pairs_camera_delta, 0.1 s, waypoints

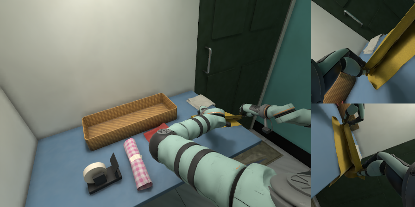R 439 57 831, 5 40 91, -69 -65 32, 0, tips 13 35 106, 18 41 105, 4 39 106. L 232 76 843, -6 55 83, 3 83 -55, 0, tips 13 -32 105, 17 -42 105, 3 -39 106. Base. Camera 1370, -8 -83 -56

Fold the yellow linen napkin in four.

R: position x=+3 y=+22 z=+1 rotation rx=+1.6 ry=-1.1 rz=+1.4 thumb thumb_x=+2 thumb_y=+26 thumb_z=-11 index index_x=-3 index_y=-16 index_z=-8 middle middle_x=+0 middle_y=-7 middle_z=-4 | L: position x=+2 y=+19 z=+1 rotation rx=+2.2 ry=-0.2 rz=-0.1 thumb thumb_x=+2 thumb_y=-24 thumb_z=-11 index index_x=-2 index_y=+17 index_z=-8 middle middle_x=+1 middle_y=+9 middle_z=-5 | base forward=+0 left=-1 turn_left=+0.0
